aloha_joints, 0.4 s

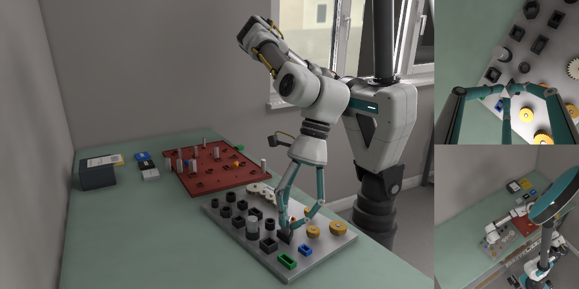R joints 136 -4 -110 92 -75 64 76, 502 216 901, 34 9 -94, -90 -25 -35, 11, tips 0 -11 199, 10 6 199, -11 6 199. Torso joints 205. Base. Camera 806 703 1301, -28 -90 -34, -95 31 -5
[2.371, -0.069, -1.919, 1.612, -1.312, 1.112, 1.330, 0.06, 0.000, -0.011, 0.199, 0.010, 0.006, 0.199, -0.011, 0.006, 0.199, 0.205, 0.000, 0.000, 0.000]

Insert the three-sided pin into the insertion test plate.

[2.357, -0.076, -1.934, 1.618, -1.330, 1.095, 1.345, 0.00, 0.000, -0.008, 0.198, -0.002, 0.004, 0.195, 0.001, 0.004, 0.195, 0.206, 0.000, 0.000, 0.000]
